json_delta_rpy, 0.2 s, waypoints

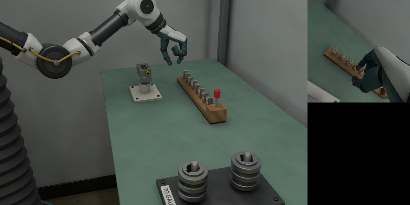R 644 -349 125, 3 -1 -100, 94 -35 3, 7, tips 16 31 123, 16 62 124, 7 43 73, -10 40 65, -21 40 58. Base. Camera -2 -1071 452, 54 71 -45, 78 -62 -4

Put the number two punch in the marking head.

{"arm": {"position": {"x": 25.2, "y": -6.1, "z": -16.1}, "rotation": {"roll": -0.3, "pitch": -0.3, "yaw": -2.5}, "grip": 0.17, "thumb": {"thumb_x": -1.0, "thumb_y": -5.9, "thumb_z": 1.9}, "index": {"index_x": -0.9, "index_y": 6.5, "index_z": 1.9}, "middle": {"middle_x": -0.3, "middle_y": 0.0, "middle_z": 1.8}, "ring": {"ring_x": 0.0, "ring_y": 0.0, "ring_z": 1.1}, "little": {"little_x": 0.0, "little_y": -1.0, "little_z": 1.1}}, "base": {"forward": -0.1, "left": 0.0, "turn_left": 0.0}}
